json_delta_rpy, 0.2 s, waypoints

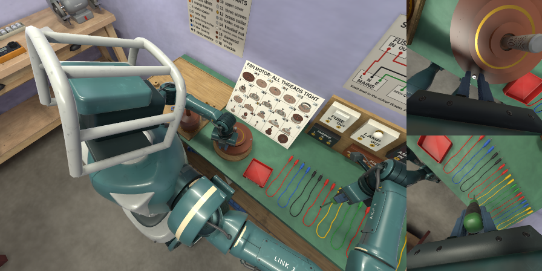R 401 -508 272, 0 0 -100, 89 -46 0, 29. L 364 -44 92, 0 0 -100, 38 -93 0, 17. Base. Camera -10 -288 928, 36 37 -85, 68 -74 -3

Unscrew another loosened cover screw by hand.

{"right": {"position": {"x": -0.1, "y": 0.0, "z": 0.4}, "grip": 0.00}, "left": {"position": {"x": 0.6, "y": 0.4, "z": -0.2}, "rotation": {"roll": -0.1, "pitch": 0.3, "yaw": -27.8}}}
